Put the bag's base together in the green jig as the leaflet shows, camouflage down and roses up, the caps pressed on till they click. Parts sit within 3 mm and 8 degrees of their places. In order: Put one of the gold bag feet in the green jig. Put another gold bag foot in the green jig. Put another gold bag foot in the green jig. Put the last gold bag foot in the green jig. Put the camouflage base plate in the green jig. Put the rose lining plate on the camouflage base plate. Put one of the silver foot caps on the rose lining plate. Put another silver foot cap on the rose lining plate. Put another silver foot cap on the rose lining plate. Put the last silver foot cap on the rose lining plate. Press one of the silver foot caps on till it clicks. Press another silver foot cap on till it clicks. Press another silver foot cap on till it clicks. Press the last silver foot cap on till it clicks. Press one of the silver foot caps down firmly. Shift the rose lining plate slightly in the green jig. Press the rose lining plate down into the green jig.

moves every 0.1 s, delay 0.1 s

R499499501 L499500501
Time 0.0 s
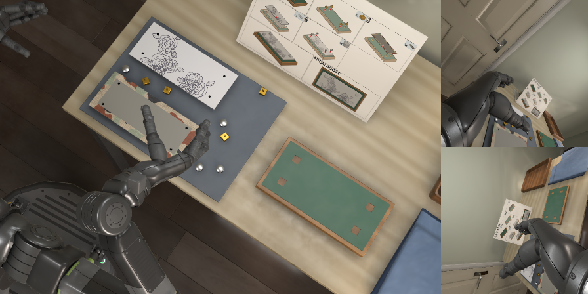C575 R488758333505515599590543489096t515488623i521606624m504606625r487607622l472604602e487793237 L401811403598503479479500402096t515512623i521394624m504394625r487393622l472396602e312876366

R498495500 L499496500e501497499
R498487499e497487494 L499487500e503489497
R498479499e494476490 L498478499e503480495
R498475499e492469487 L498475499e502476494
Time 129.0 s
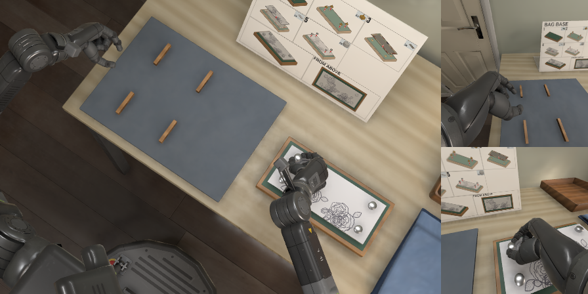C575 R560861341477582552592500540007t517532625i516563625m507544567r490542560l478541554e570826229 L446829396554582481468500405017t515475625i515431625m506457574r490460566l479461559e359826335

hold
R500499499
Rt500504499i500496499
Rt500501500i500499500
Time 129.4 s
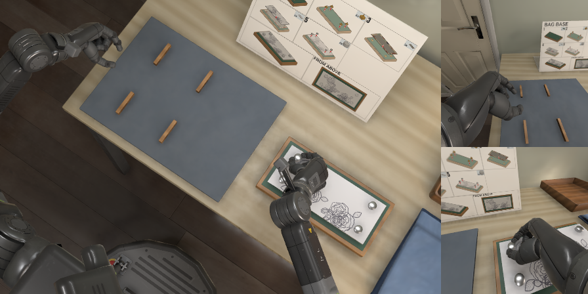C575 R560861341477582552592500540007t517532625i516563625m507544567r490542560l478541554e570826229 L446829396554582481468500405017t515475625i515431625m506457574r490460566l479461559e359826335

Rt500499500i500501500
Rt500499500i500501500
Rt500498500i500502500
Rt500497500i500503500
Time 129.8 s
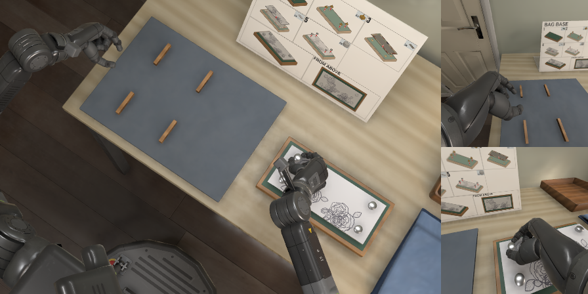C575 R560861341477582552592500540009t517530625i516564626m507544567r490542560l478541554e570826229 L446829396554582481468500405017t515475625i515431625m506457574r490460566l479461559e359826335

Rt500494500i500505500m500500501r500500501l500500501
Rt499495500m500500502r500499503l500498503
Rr500498503
Rm499500506r500498503l500499504
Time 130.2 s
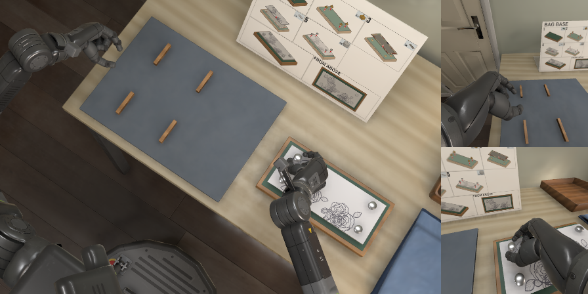C575 R560861341477582552592500540016t516525625i516569626m507544568r490541561l478540555e570826229 L446829396554582481468500405017t515475625i515431625m506457574r490460566l479461559e359826335

R500498499r500499503l501499502
R501490497t499500500m500500502l501500502
R501482496500500499500m500500502l501500502e505490499
R501480497499500496500i499499500r500501501
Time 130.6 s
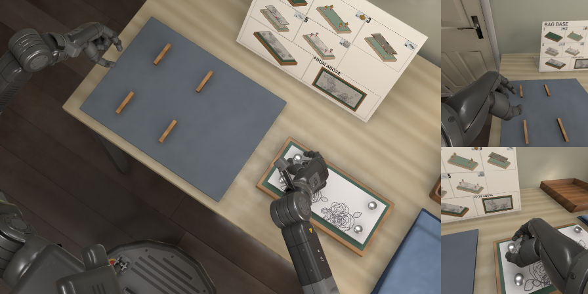C575 R560859340477582552592500540017t515524625i516569626m506544573r491540565l479539558e570826229 L446829396554582481468500405017t515475625i515431625m506457574r490460566l479461559e359826335

R499483498498500494500l500500501
R498488499496501490500
R498492500495502486500
R497494500494502484500
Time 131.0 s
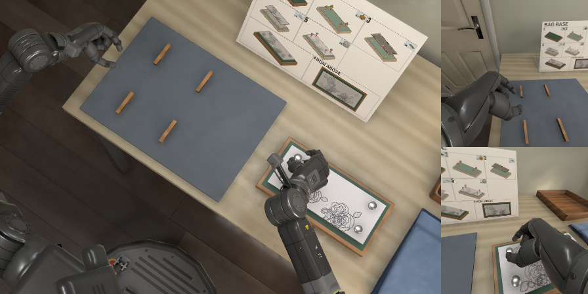C575 R560853340488586549591491539017t515524625i515569626m506543574r491540565l479539560e571822231 L446829396554582481468500405017t515475625i515431625m506457574r490460566l479461559e359826335

R497495500494502484500
R497494501494502484500
R497494501494502484500e496494520
R497493500494502485500
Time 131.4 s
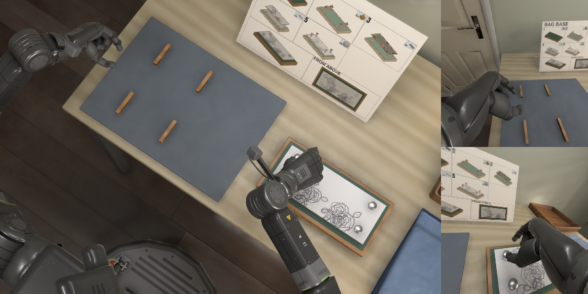C575 R560851340510591541588473539017t515524625i515569626m506543574r491540565l479539560e569822239 L446829396554582481468500405017t515475625i515431625m506457574r490460566l479461559e359826335

R497494500494502485500
R497495501494503484500
R496497501494502484500
R496498501494502485500
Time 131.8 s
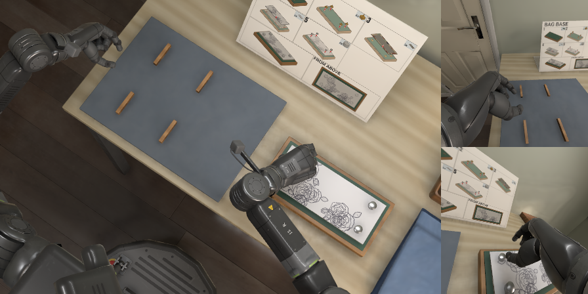C575 R559849341532589532581457539017t515524625i515569626m506543574r491540565l479539560e567820247 L446829396554582481468500405017t515475625i515431625m506457574r490460566l479461559e359826335

R497499501494502486500
R499499500497501491500
hold
R500499498500500500500
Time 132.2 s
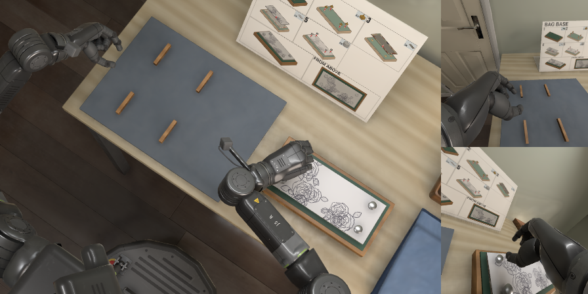C575 R559849341547584526574446541017t515524625i515569626m506543574r491540566l479539560e564819253 L446829396554582481468500405017t515475625i515431625m506457574r490460566l479461559e359826335

hold
R500499499i500501500
Rt515508499i500507500m500502503r499500502
Rt540525492i499537496m498511532r499500519l500499504
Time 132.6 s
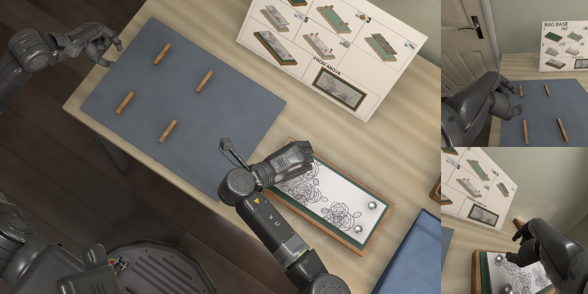C575 R559849341547585526574447541017t515524625i515570626m506543574r491540566l479539560e564819253 L446829396554582481468500405017t515475625i515431625m506457574r490460566l479461559e359826335

Rt551545476i507561483m496554551r496523546l496508529
Rt537558461i510561474m495598530r492573548l488542544
Rt503559455i509538475m500598496r493601514l479576525
Ri507516485r496581487l484575498
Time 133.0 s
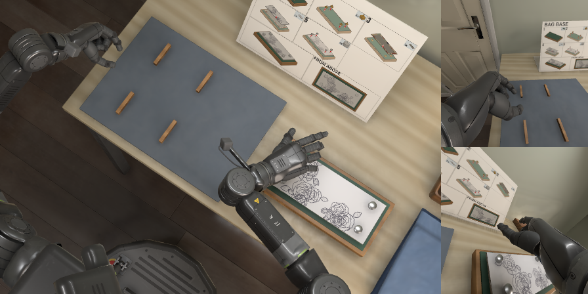C575 R559849341547585526574447541035t572575596i522633608m501616625r484583621l470558600e564819253 L446829396554582481468500405017t515475625i515431625m506457574r490460566l479461559e359826335

Rt489516487i503502497m503511492r501530486l493539487
Rt496500501i499493507m501492506r501504497l499513490
Rt499486510i492462526m499455520r501479512l500496502
Rt490473513i491431528m500413500r503431510l506462513
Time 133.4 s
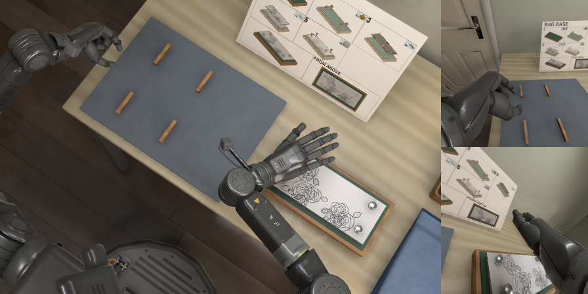C575 R559849341547585526574447541024t559600577i525637604m504642612r483637605l459618590e564819253 L446829396554582481468500405017t515475625i515431625m506457574r490460566l479461559e359826335

Rt478461509i494423517m502409464r506407476l516427496
Rt467455496i499442502m503441454r506427451l517430468
Rt474467493r504470453l507459460
Rt486484494i500490498m500497490r501496478l504489474
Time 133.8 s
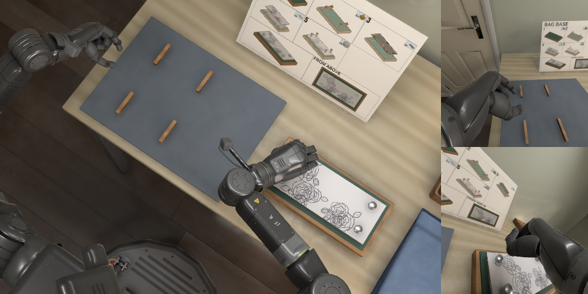C575 R559849341547585526574447541000t532556585i517555627m506545583r490541579l472541578e564819253 L446829396554582481468500405017t515475625i515431625m506457574r490460566l479461559e359826335

Rt495495498i500495499m500499494r500500493l504500492
R500501499t498498499i500498499m500500495l501500495e500497502
R501509499i500497499l501501496
R501517499t498498499i500499500
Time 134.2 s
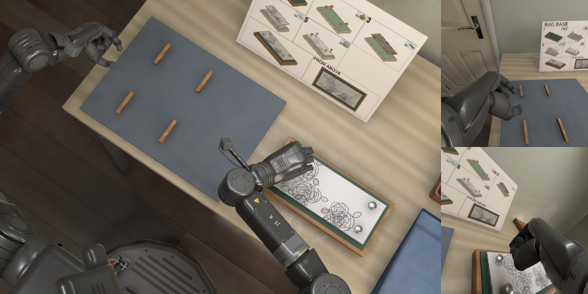C575 R559849341547585526574447541000t522545581i517549625m506543575r490540566l478538561e564819254 L446829396554582481468500405017t515475625i515431625m506457574r490460566l479461559e359826335

R501523499i500499500
R501520500
R501518499
R501513499
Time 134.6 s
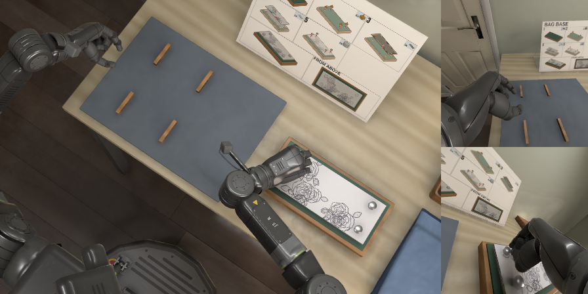C575 R559858341547585526574447541000t521544580i517548625m506543575r490540566l478539559e562823253 L446829396554582481468500405017t515475625i515431625m506457574r490460566l479461559e359826335

R500512498
R500514498e498503501
R501514498
R503511498498501501500i501495499
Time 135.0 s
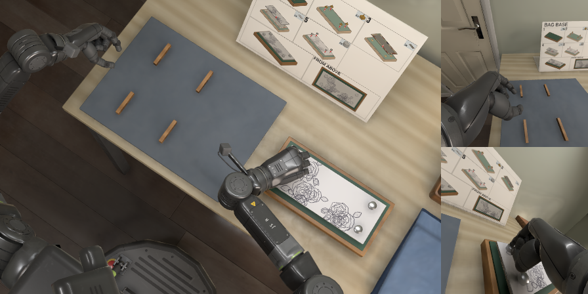C575 R559860341547584527574445540000t521544580i516552626m506543575r490540566l478539559e561824253 L445828395554582481468500405017t515475625i515431625m506457574r490460566l479461559e359826335

R503501498
R502490497
R495484486499499501500
R485483474499499501500i500496499e508495490
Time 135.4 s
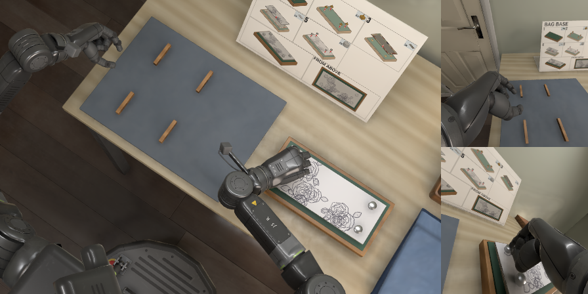C575 R559858341547585525574447540000t521544580i517548624m506543575r490540566l478539559e562823253 L446829396554582481468500405017t515475625i515431625m506457574r490460566l479461559e359826335

R478489466499499502500i499500500e506498489 L499498498501499500500
R478496467i500501500e504502490 L499498498
R486507478 L500499498500500500500
R495514490 L501499499
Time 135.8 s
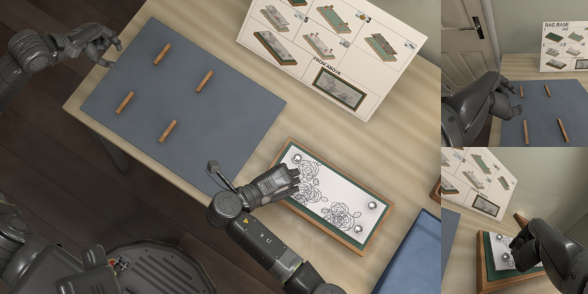C575 R550855328545586526575448542000t521544580i518546624m506543575r490540566l478539559e565823248 L445829396554582482469500405017t515475625i515431625m506457574r490460566l479461559e359826335

R499515497i500502501
R499513499i500502501
R500512499500499500500
R501515498i499501500
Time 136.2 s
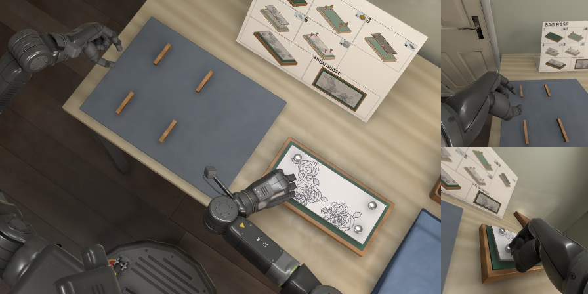C575 R549860327545585526575448541000t521544580i518548625m506543575r490540566l478539559e564826247 L445829396554582482468500405017t515475625i515431625m506457574r490460566l479461559e359826335

R502514499
R503512500
R503501500i500499500
R505489498498501501500e504492501
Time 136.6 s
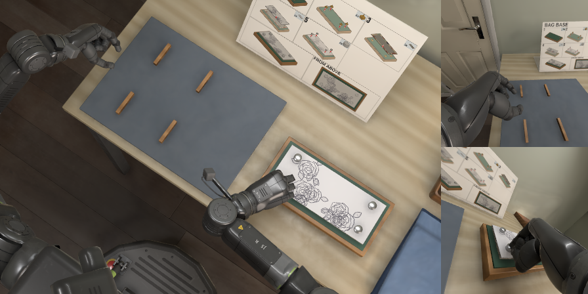C575 R549860327545585527574447542000t521544580i517549625m506543575r490540566l478539559e564827247 L445829395555582482468500405017t515475625i515431625m506457574r490460566l479461559e359826335

R515482492499504501500e509488495
R525479483500507500500i500499500e512487487
R534486475500509500500i500499500e513490478
R539493473500511500500e513492474
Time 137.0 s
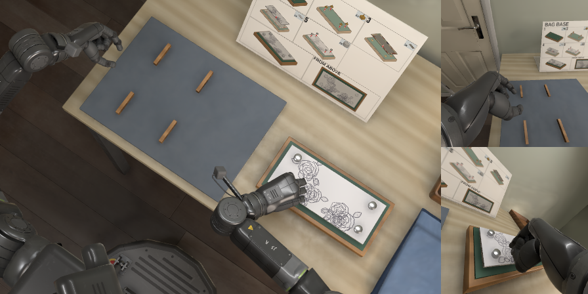C575 R557854322546586523577449537000t521544580i517548624m506543575r490540566l478539559e567823244 L446829396554582482468500405017t515475625i515431625m506457574r490460566l479461559e359826335

R543497471500512500500e512493472
R543498471500512500500i500501500e511493472
R542498472500512500500e509492473
R542498472500512500500e508492474
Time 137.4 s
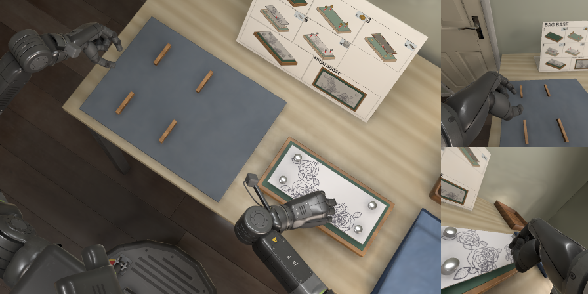C575 R575853310549586515583449523000t521544580i518546624m506543575r490540566l478539559e572819232 L446829396554582482468500405017t515475625i515431625m506457574r490460566l479461559e359826335

R542498471500511499500i500502501e507491473
R539500473499511500500i500502501
R530503479500509500500
R519508487500506500500
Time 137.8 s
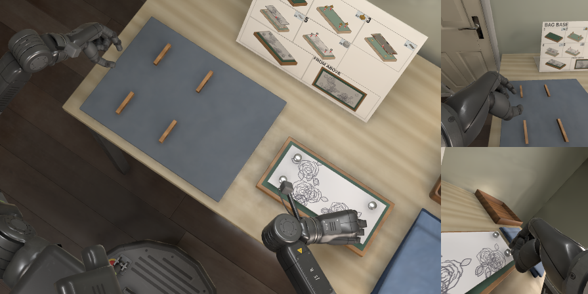C575 R591853299551586506585449510000t521544580i518547624m506543575r490540566l478539559e575816221 L446828396554582482468500405017t515475625i515431625m506457574r490460566l479461559e359826335

R509506493
R503502498
hold
hold
R500506499500500499500
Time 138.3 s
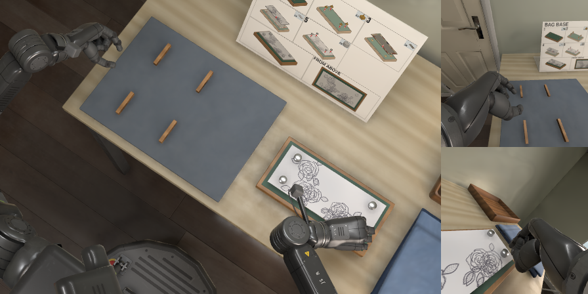C575 R595855296551586504586449507000t521544580i518547624m506543575r490540566l478539559e575816218 L446829396554582482468500405017t515475625i515431625m506457574r490460566l479461559e359826335

R500513499
R500516499
R500514499
R500512499i499501500
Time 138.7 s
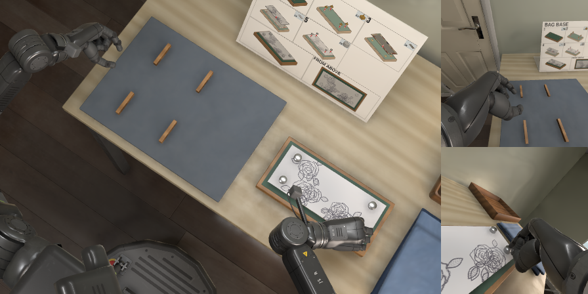C575 R595859296552585504585448507000t521544580i518547624m506543575r490540566l478539559e574818219 L446829396554582482468500405017t515475625i515431625m506457574r490460566l479461559e359826335

R500515498
R501515498
R502512498e500500501
R503502498i500498499e502495500
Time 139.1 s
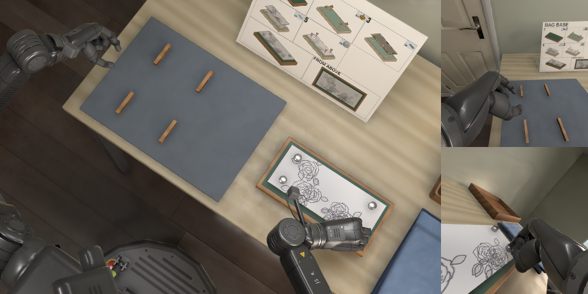C575 R595860296553585506584447506000t521544580i517550625m506543575r490540566l478539559e574819219 L445829395555582482468500405017t515475625i515431625m506457574r490460566l479461559e359826335

R504491500i500497499
R511485512
R517483524500499499500
R520489532500498498500
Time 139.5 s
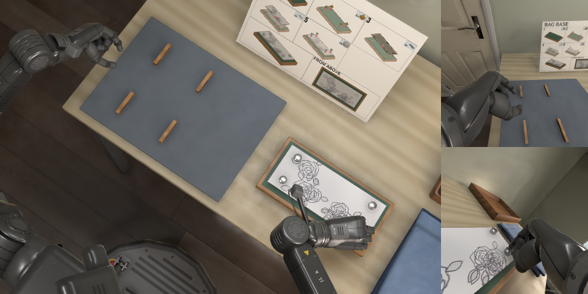C575 R597857298552585504585448507000t521544580i518546624m506543575r490540566l478539559e575817220 L446829396554582482468500405017t515475625i515431625m506457574r490460566l479461559e359826335

R520497531500497498500e498498521
R515507521e498500515
R507513509
R501514501
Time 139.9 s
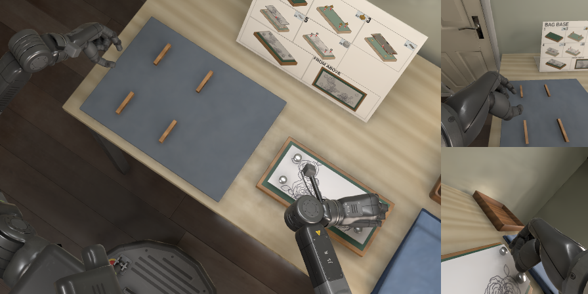C575 R605856310553584505584446509000t521544580i518545624m506543575r490540566l478539559e574817228 L446829396554582482468500405017t515475625i515431625m506457574r490460566l479461559e359826335

R500513499
R499513499i500502501
R499516498i500502501
R501516498i500501500
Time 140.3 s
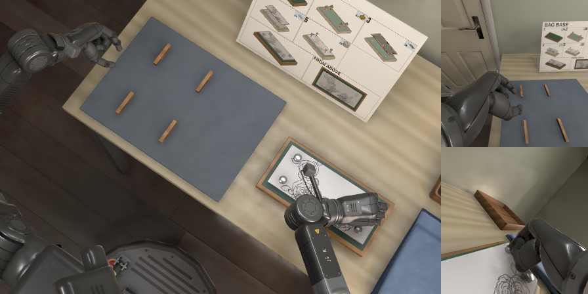C575 R605860311554584506583445509000t521544580i517548624m506543575r490540566l478539559e573819229 L445828396554582482468500405017t515475625i515431625m506457574r490460566l479461559e359826335

R503513498
R503503498
R503493498i500498500
R503485499
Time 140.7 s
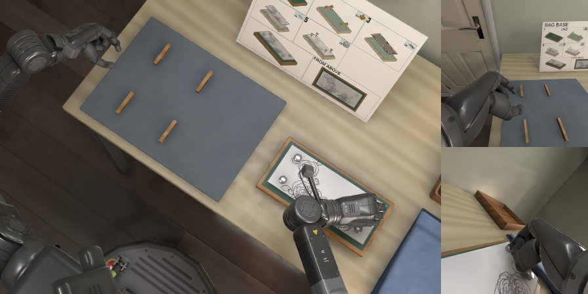C575 R604860311554584507583445509000t521544580i517549625m506543575r490540566l478539559e573819229 L445829395555582482468500405017t515475625i515431625m506457574r490460566l479461559e359826335

R501480499
R499484499e503491500
hold
hold
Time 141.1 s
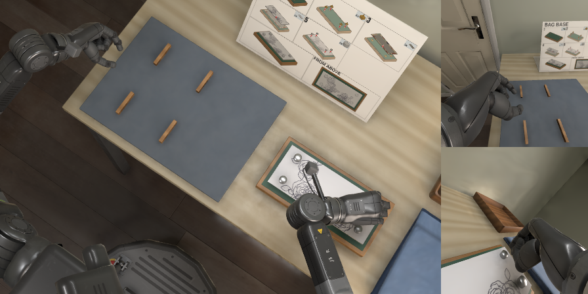C575 R605854311554584506584446509000t521544580i517548624m506543575r490540566l478539559e574816229 L446829396554582482468500405017t515475625i515431625m506457574r490460566l479461559e359826335

hold
hold
hold
R500486496
R501472492
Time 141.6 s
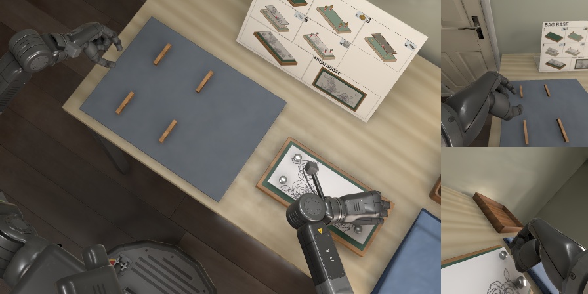C575 R605854311553584506584446510000t521544580i517548624m506543575r490540566l478539559e574816229 L446829396554582482468500405017t515475625i515431625m506457574r490460566l479461559e359826335

R503464481
R505466468
R508471457
R508480451e504481452
